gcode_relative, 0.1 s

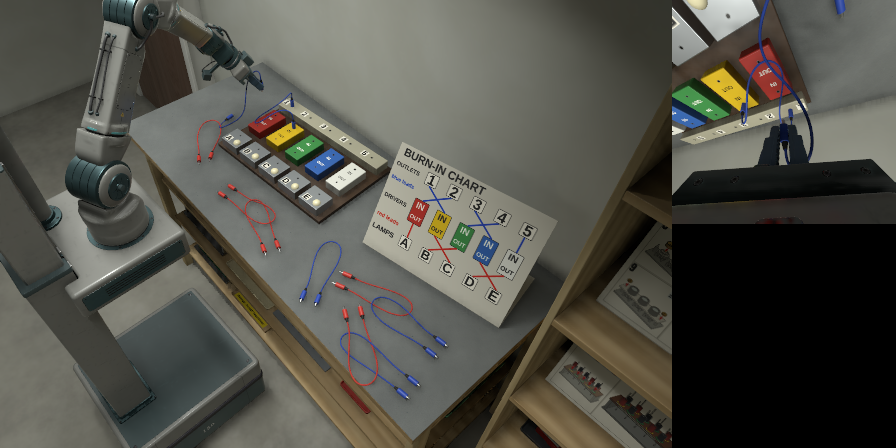R 650 195 175, 53 -17 -83, 30 95 1, 11. Base. Camera -138 -1042 1164, 44 49 -75, 74 -67 -1

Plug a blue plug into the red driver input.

G91 G1 X-11.8 Y7.6 Z13.5 A0.3 B0.8 C0.0 S0.5
